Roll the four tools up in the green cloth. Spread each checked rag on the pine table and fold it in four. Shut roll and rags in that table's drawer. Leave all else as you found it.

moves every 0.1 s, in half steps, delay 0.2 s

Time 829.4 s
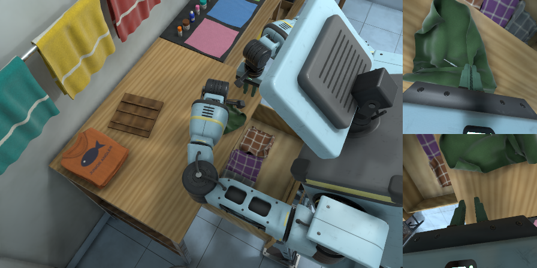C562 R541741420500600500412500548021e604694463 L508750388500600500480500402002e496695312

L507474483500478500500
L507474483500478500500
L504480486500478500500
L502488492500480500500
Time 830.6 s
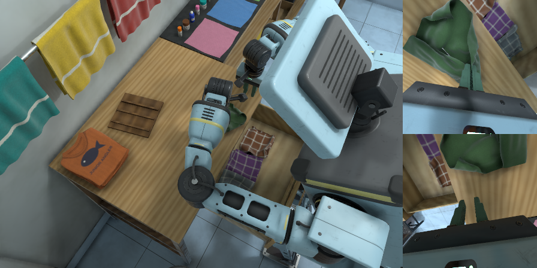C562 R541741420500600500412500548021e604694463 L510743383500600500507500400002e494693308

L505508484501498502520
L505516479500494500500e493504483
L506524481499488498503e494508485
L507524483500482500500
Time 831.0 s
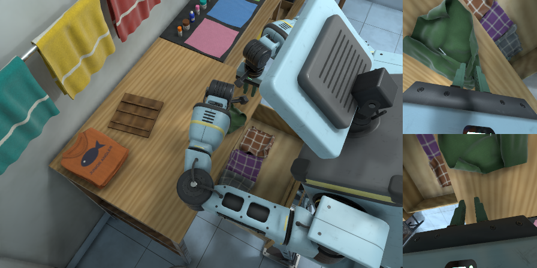C562 R541741420500600500412500548021e604694463 L511745380500600500511500401024e493694305

L509520484500480500500
L511516483500478500500
L513514482500476500500
L515510481500476500500
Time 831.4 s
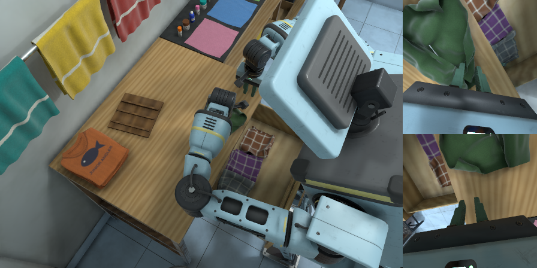C562 R541741420500600500412500548021e604694463 L513750376500600500526500404024e492696302

L515508481500476500503
L514506479500474500500
L513506477499474498500
L514504476499474498500
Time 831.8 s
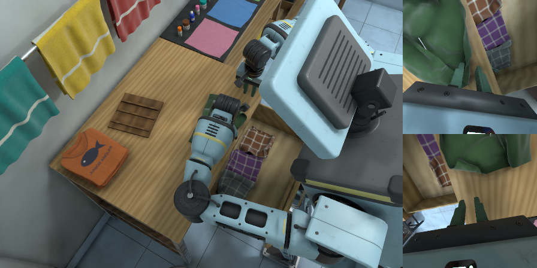C562 R541741420500600500412500548021e604694463 L516751372499600500542501409027e491699299

L516504475500476500500
L515504473500478500500
L517504473500480500500
L516502471500480500500
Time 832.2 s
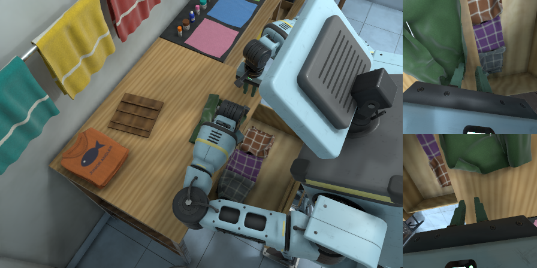C562 R541741420500600500412500548021e604694463 L519752366500600500560500420027e491701295

L515502469499480498500e496498480
L513502470499480498500e497498481
L512502473500480500500
L514500476500486500500
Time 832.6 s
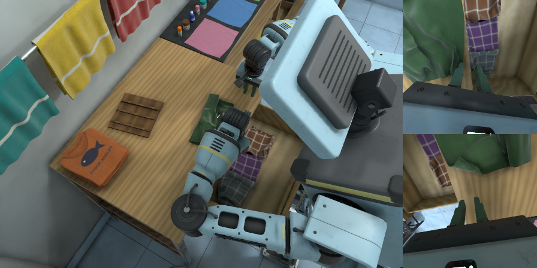C562 R541741420500600500412500548021e605694463 L523752359500600500571500430027e490701290

L512496480500490500500
L508494482500490500500
L503492485500492500500
L492486489499492498500
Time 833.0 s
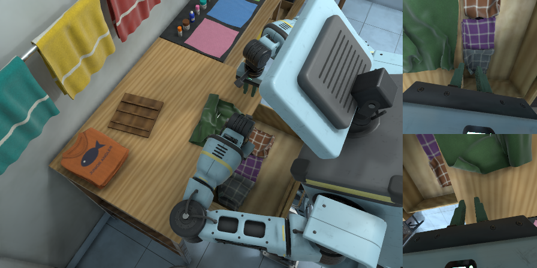C562 R541741420500600500412500548021e604694463 L525752355500600501577501437027e489702287

L477478492499490498500
L463470495500490500500
L453466498500492500503
L452466499498492501500
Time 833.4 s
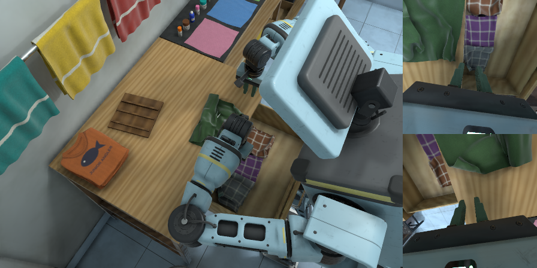C562 R541741420500600500412500548021e604694463 L520747353500600500581500442027e488699283

L454466503498492501500
L462474502500490500500
L473482501500492500500
L488490500500496500500
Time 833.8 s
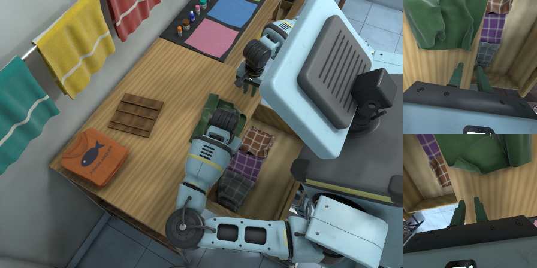C562 R541741420500600500412500548021e604694463 L510740353500600500585500448030e487695281

hold
hold
L500502500
hold
hold
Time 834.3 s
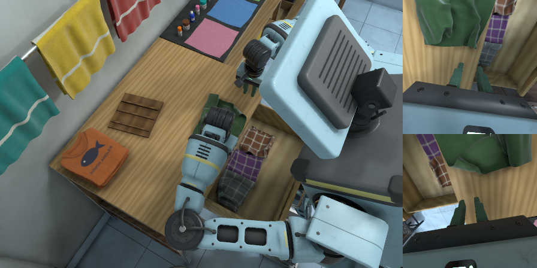C562 R541741420500600500412500548021e604694463 L509739353500600500586500449030e487694280

R488498500500496500503 L492500507500496500500
R474494503500494500507 L484500513500492500503
R457492505500494500500e466490489 L474500523500490500500
R443490504500494500504e457486485 L465502533500490500500
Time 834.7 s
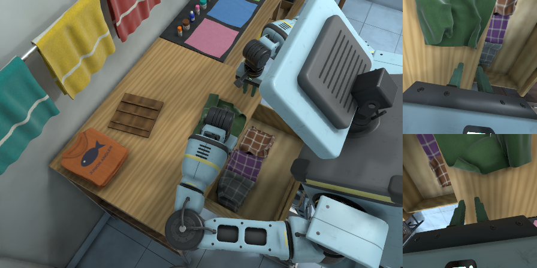C562 R539740420500600500411500546028e602694463 L507739355500600500587500451033e487694281

R432488505 L458502536500490500500
R426488506501496502504 L455500538500492500500
R429490507501494502500 L457500537501492502500
R438488507500494500504 L462500534501490502503
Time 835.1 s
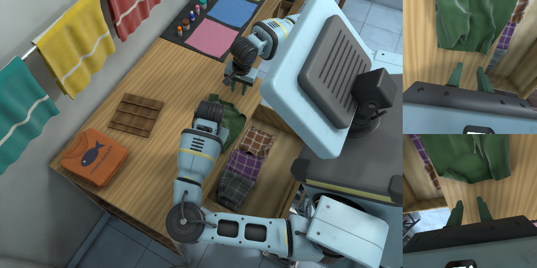C562 R524738422500600500410500543036e592691458 L499739362501600499591499458033e488694287

R453490505500494500500 L471500527500490500500
R468494504501494502500 L482500517500492500500
R485498501 L490500508
L496500502501498502500
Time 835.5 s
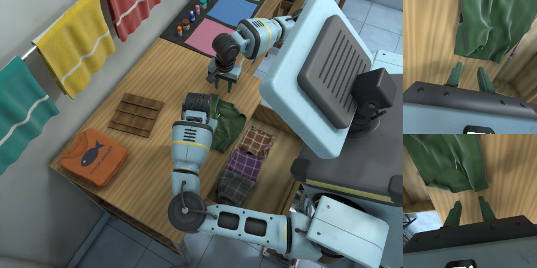C562 R514736423501600500408501539040e584690453 L493740368500600499593499463036e489694292

hold
R500500500
hold
hold
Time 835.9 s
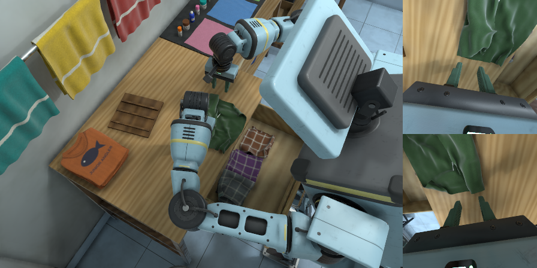C562 R513736423500600500408500538040e583690453 L492740369500600500594500465036e489693292

R498504492500494500497
R498506483500488500500
R496512472500486500500
R496516463500486500500
R495518457500488500500
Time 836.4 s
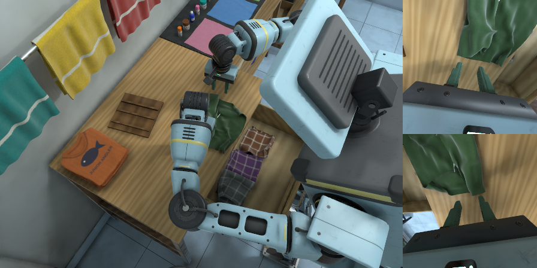C562 R513737420500600500406500533040e582691452 L492740369500600500594500465036e489693292

R494520460500488500497
R494522469500486500500
R496522477500486500497
R497520486
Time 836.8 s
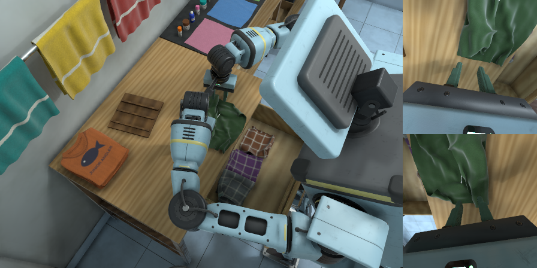C562 R511742411500600500402500522034e578694449 L492740369500600500594500465036e489693292

R499522494e499504498
R499524498
R499524498
R499524498
